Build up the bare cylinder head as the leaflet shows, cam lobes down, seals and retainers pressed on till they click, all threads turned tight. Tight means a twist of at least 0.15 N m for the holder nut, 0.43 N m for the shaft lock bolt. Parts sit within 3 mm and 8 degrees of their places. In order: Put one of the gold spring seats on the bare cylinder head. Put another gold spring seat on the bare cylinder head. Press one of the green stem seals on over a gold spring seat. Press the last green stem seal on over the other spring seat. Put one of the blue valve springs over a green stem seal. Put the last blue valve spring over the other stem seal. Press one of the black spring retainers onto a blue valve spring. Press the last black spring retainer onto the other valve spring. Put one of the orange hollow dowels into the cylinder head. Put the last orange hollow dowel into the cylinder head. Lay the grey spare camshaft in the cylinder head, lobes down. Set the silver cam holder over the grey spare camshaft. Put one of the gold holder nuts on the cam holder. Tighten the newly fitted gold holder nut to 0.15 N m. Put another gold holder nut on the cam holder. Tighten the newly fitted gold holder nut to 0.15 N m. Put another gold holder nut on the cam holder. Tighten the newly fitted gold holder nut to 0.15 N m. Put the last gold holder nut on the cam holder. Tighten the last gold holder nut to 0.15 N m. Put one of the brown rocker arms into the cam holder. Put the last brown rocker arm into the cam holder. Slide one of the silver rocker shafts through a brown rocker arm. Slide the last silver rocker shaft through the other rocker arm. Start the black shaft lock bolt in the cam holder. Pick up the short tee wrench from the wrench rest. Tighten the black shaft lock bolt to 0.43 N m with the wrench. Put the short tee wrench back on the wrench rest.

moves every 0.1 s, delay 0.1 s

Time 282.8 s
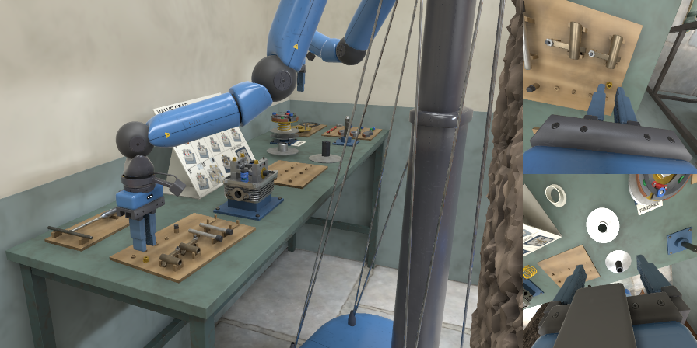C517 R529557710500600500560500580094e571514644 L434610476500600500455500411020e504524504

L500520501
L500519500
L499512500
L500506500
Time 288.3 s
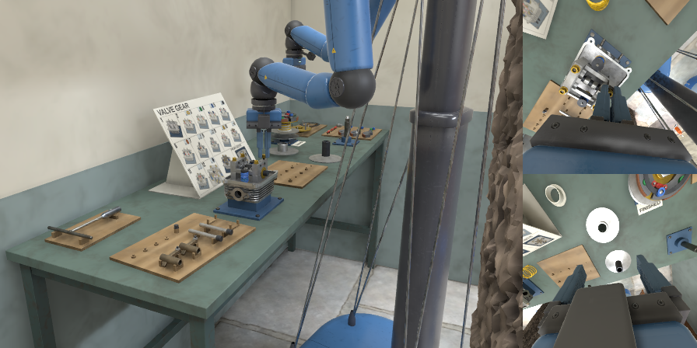C517 R529557710500600500560500580094e571514644 L499584564500600500599500490009e545527499

L500501500500555500500
L500501500500555500500
L500501500500555500500
L500501500500555500500
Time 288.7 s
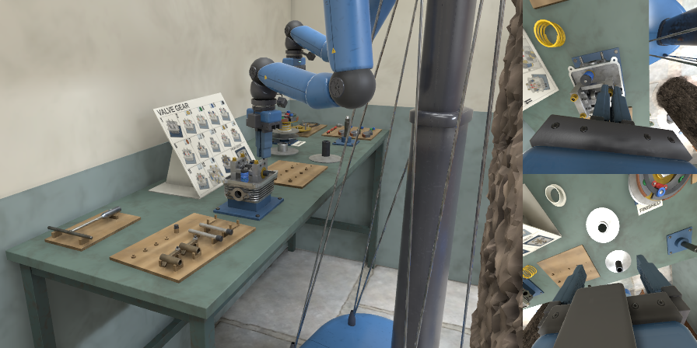C517 R529557710500600500560500580094e571514644 L499584564500600500559500419009e546527499

L500501500500555500500
L500501500500554500500
L500501500500554500500
L500501500500555500500
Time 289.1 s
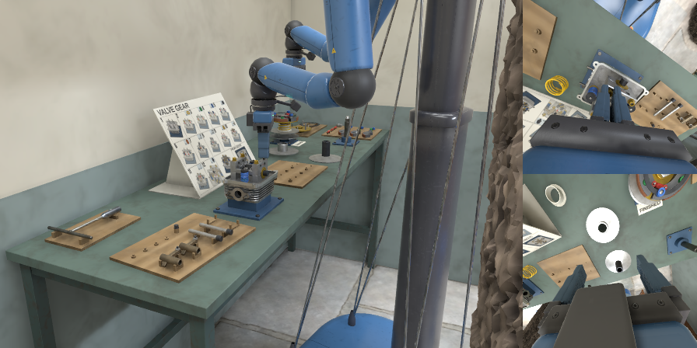C517 R529557710500600500560500580094e571514644 L499584564500600500480500402009e546527499

L500501500500555500500
L500501500500555500500
L500501500500555500500
L500501500500555500500
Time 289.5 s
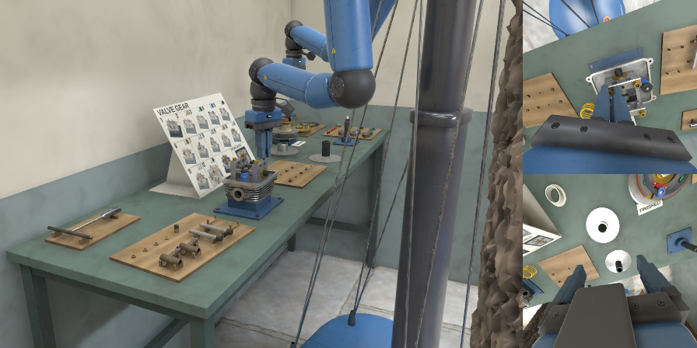C517 R529557710500600500560500580094e571514644 L499584564500600500414500449009e546527499

L500501500500555500500
L500501500500555500500
L500501500500555500500
L500501500500555500500
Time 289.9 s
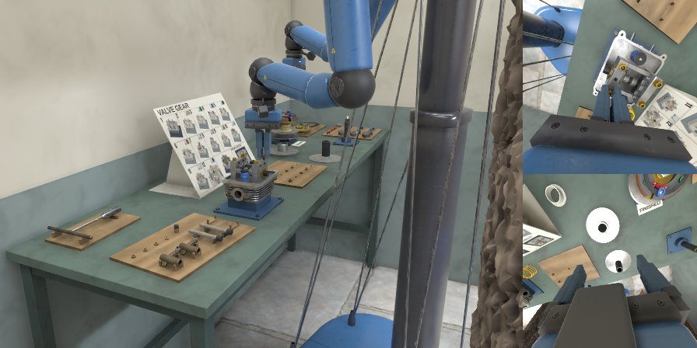C517 R529557710500600500560500580094e571514644 L499584564500600500405500530009e545527500

L500501500500555500500
L500501500500555500500
L500500500500555500500
L500500500500555500500
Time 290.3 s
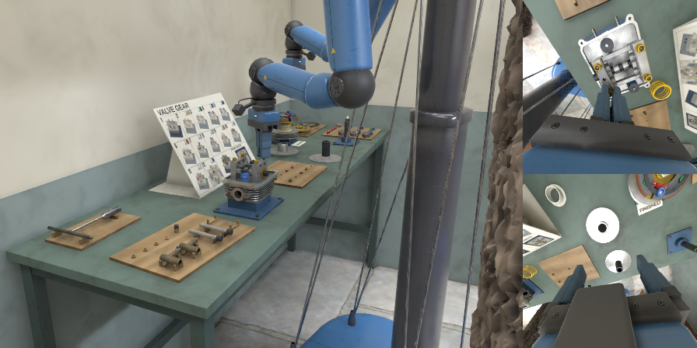C517 R529557710500600500560500580094e571514644 L498584564500600500458500591009e545527500

L500500500500554500500
L500500500500554500500
L500500500500551500500
L500500500500531500500
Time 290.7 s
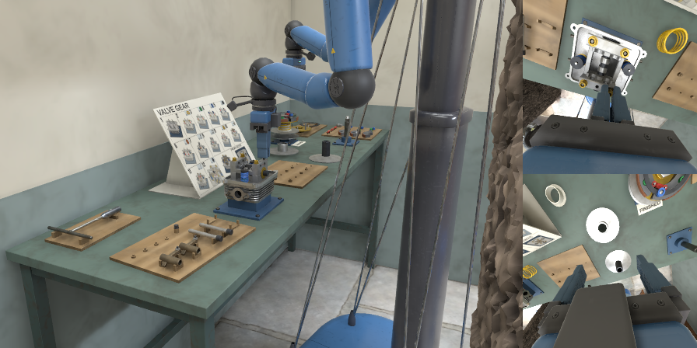C517 R529557710500600500560500580094e571514644 L498584564500600500540500592009e545527499

L500500500500510500500
hold
hold
L500500500500500500510
L500500500500500500505
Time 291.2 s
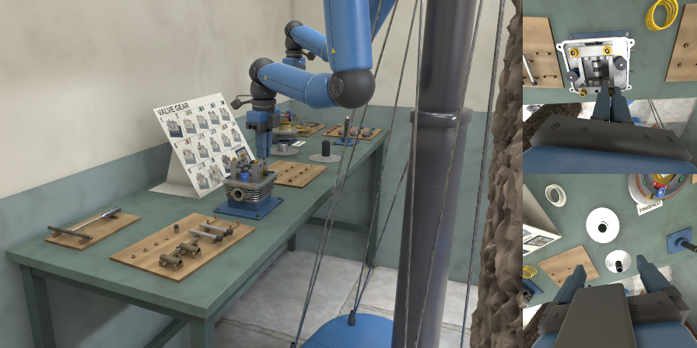C517 R529557710500600500560500580094e571514644 L498584564500600500563500577009e545527499

hold
hold
hold
hold
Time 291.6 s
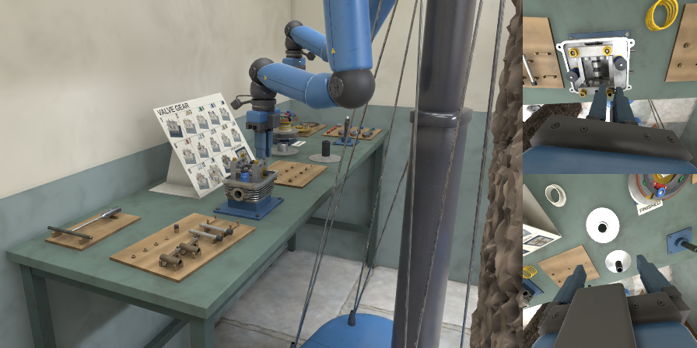C517 R529557710500600500560500580094e571514644 L498584564500600500563500577014e545527499

L501500500500487500500
L501500500500464500500
L500500500500449500500
L500500500500444500500
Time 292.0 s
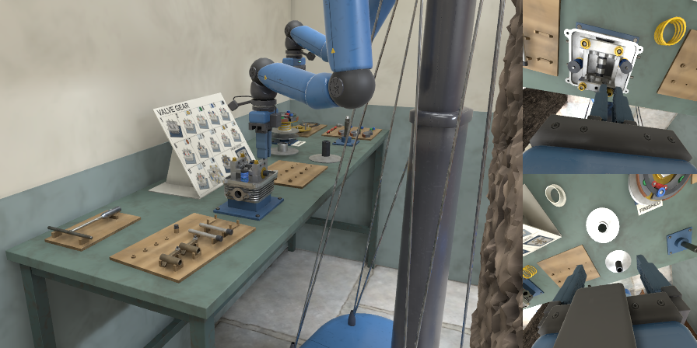C517 R529557710500600500560500580094e571514644 L499584564500600500532500595014e545527499

L500500500500443500500
L500499499500443500500
L500499499500443500500
L500500500500443500500
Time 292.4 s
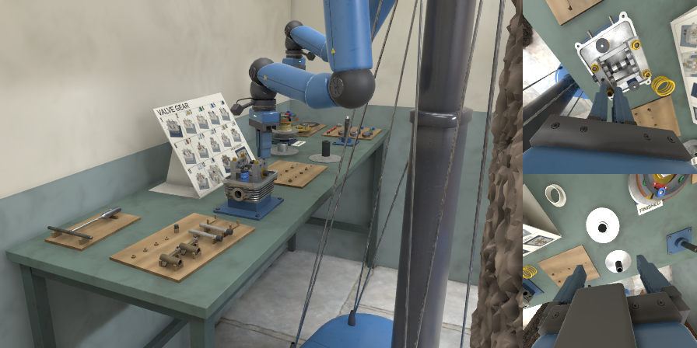C517 R529557710500600500560500580094e571514644 L499584564500600500448500585014e545527499

L500500500500443500500
L500500500500443500500
L500500500500443500500
L500500500500443500500
